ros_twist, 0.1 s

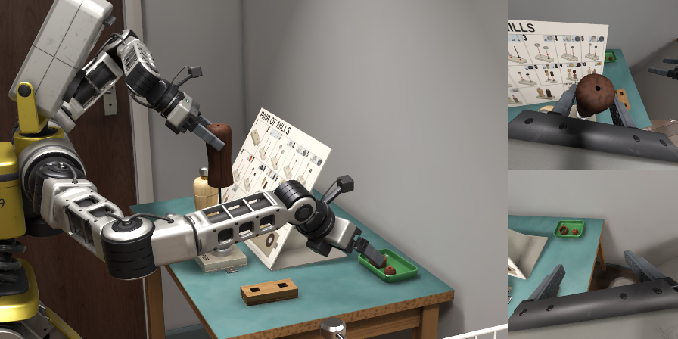R 556 -435 152, 69 29 -66, 39 -92 0, 110. L 412 -66 288, 71 -24 -67, -32 -95 -1, 57. Base. Camera -79 -1690 773, 32 90 -31, 94 -34 -2

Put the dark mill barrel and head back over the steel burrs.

right_twist: {linear: {x: 0.000, y: 0.000, z: 0.000}, angular: {x: 0.00, y: 0.00, z: 0.00}}
right_gripper: {position: 0.110}
left_twist: {linear: {x: -0.004, y: 0.000, z: -0.211}, angular: {x: 0.00, y: 0.00, z: 0.00}}
left_gripper: {position: 0.046}
cmd_vel: {linear: {x: 0.000, y: 0.000}, angular: {z: 0.00}}
